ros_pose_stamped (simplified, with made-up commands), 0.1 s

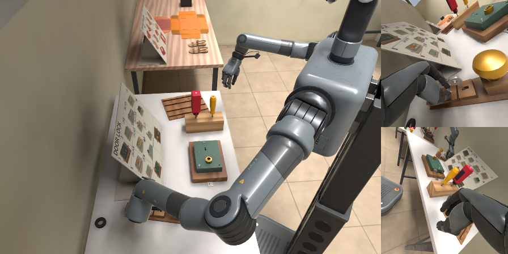R 517 -355 144, 1 1 -100, 17 99 1, 24, tips 17 26 124, 25 67 125, 6 67 125, -13 40 67. L 477 412 46, 6 -5 -100, -70 71 -8, 0, tips 17 -35 124, 24 -55 125, 6 -44 72, -13 -41 64. Base. Camera 22 803 1005, 40 -61 -69, -84 -54 -1
right_pose: {position: {x: 0.5172, y: -0.3551, z: 0.1437}, orientation: {x: 0.086, y: 0.996, z: 0.004, w: 0.004}}
right_gripper: {position: 0.0243}
right_thumb: {thumb_x: 0.0169, thumb_y: 0.0264, thumb_z: 0.1239}
right_index: {index_x: 0.0254, index_y: 0.0675, index_z: 0.1251}
right_middle: {middle_x: 0.0056, middle_y: 0.0669, middle_z: 0.1248}
right_ring: {ring_x: -0.0131, ring_y: 0.0399, ring_z: 0.0666}
left_pose: {position: {x: 0.4770, y: 0.4117, z: 0.0462}, orientation: {x: -0.376, y: 0.926, z: -0.036, w: 0.018}}
left_gripper: {position: 0.0000}
left_thumb: {thumb_x: 0.0166, thumb_y: -0.0346, thumb_z: 0.1238}
left_index: {index_x: 0.0242, index_y: -0.0552, index_z: 0.1253}
left_middle: {middle_x: 0.0056, middle_y: -0.0435, middle_z: 0.0723}
left_ring: {ring_x: -0.0132, ring_y: -0.0407, ring_z: 0.0643}
base: {forward: 0.0000, left: 0.0000, turn_left: 0.000}

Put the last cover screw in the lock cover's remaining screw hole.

right_pose: {position: {x: 0.5170, y: -0.3553, z: 0.1438}, orientation: {x: 0.086, y: 0.996, z: 0.004, w: 0.004}}
right_gripper: {position: 0.0246}
right_thumb: {thumb_x: 0.0167, thumb_y: 0.0255, thumb_z: 0.1240}
right_index: {index_x: 0.0255, index_y: 0.0673, index_z: 0.1250}
right_ring: {ring_x: -0.0131, ring_y: 0.0399, ring_z: 0.0667}
left_pose: {position: {x: 0.4772, y: 0.4118, z: 0.0661}, orientation: {x: -0.376, y: 0.926, z: -0.036, w: 0.018}}
left_thumb: {thumb_x: 0.0176, thumb_y: -0.0374, thumb_z: 0.1231}
left_index: {index_x: 0.0243, index_y: -0.0520, index_z: 0.1245}
left_middle: {middle_x: 0.0056, middle_y: -0.0434, middle_z: 0.0728}
left_ring: {ring_x: -0.0132, ring_y: -0.0407, ring_z: 0.0641}
